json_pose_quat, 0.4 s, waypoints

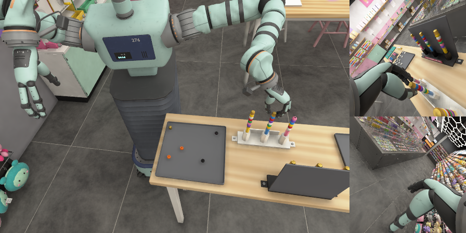R 527 -84 1251, 0 0 -100, 100 0 0, 81, tips 13 -10 103, 18 89 104, 3 90 105. L 384 519 988, 0 -1 -100, -39 -92 1, 17, tips 13 -25 105, 20 -55 106, 6 -54 106. Base. Camera 866 248 1592, -62 -9 -78, -3 100 -9
{"right": {"position": [0.527, -0.084, 1.251], "rotation": [0.001, -0.707, -0.707, -0.001], "gripper": 0.081, "thumb": [0.013, -0.010, 0.103], "index": [0.018, 0.089, 0.104], "middle": [0.003, 0.090, 0.105]}, "left": {"position": [0.384, 0.519, 0.988], "rotation": [0.004, 0.980, -0.201, 0.003], "gripper": 0.017, "thumb": [0.013, -0.025, 0.105], "index": [0.020, -0.055, 0.106], "middle": [0.006, -0.054, 0.106]}, "base": [0.000, 0.000, 0.000]}

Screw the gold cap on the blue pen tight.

{"right": {"position": [0.528, -0.084, 1.250]}, "left": {"position": [0.387, 0.519, 0.989], "rotation": [0.001, 0.999, 0.043, -0.002], "gripper": 0.000, "thumb": [0.013, -0.029, 0.104], "index": [0.020, -0.046, 0.105], "middle": [0.006, -0.049, 0.105]}}
